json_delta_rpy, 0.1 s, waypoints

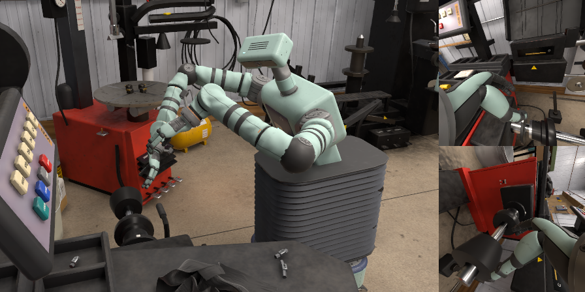R 703 -57 674, 62 3 -78, -2 100 2, 81, tips 13 -12 103, 18 89 104, 3 89 106. L 692 215 925, 37 -42 -83, -80 -59 -6, 46, tips 13 -10 105, 18 -68 105, 4 -68 106. Camera 878 1278 1403, -30 -86 -41, -95 33 1

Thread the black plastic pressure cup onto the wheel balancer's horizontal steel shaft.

{"right": {"position": {"x": -13.4, "y": 0.3, "z": 22.0}, "rotation": {"roll": 0.0, "pitch": 0.3, "yaw": 0.1}, "thumb": {"thumb_x": 0.1, "thumb_y": 0.4, "thumb_z": 0.2}, "index": {"index_x": 0.7, "index_y": 0.9, "index_z": 0.1}, "middle": {"middle_x": 0.4, "middle_y": 0.1, "middle_z": -0.1}}, "left": {"position": {"x": 0.1, "y": 0.2, "z": 0.0}, "thumb": {"thumb_x": 0.1, "thumb_y": 0.0, "thumb_z": 0.0}, "index": {"index_x": -0.1, "index_y": -0.3, "index_z": -0.1}, "middle": {"middle_x": 0.0, "middle_y": 0.1, "middle_z": 0.0}}}
